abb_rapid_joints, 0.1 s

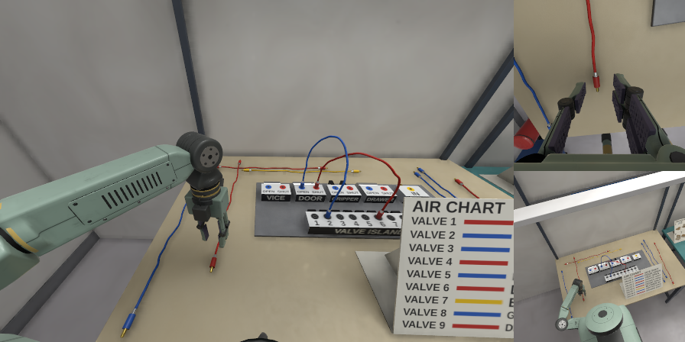R joints -91 111 72 127 60 94 -32, 536 126 100, -7 0 -100, -13 -99 1, 40. Torso joints 617. Base. Camera 244 3 515, 82 2 -57, 3 -100 0
MoveAbsJ [-90.5,111.0,72.2,127.0,60.4,93.8,-32.4], vmax, fine, tool0;
g_MoveTo 39.6;
Set_torso [617.3];
Set_base [0.0,0.0,0.0];

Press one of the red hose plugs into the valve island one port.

MoveAbsJ [-88.7,112.1,77.3,125.0,58.5,95.5,-36.2], vmax, fine, tool0;
Set_base [0.0,0.1,0.0];
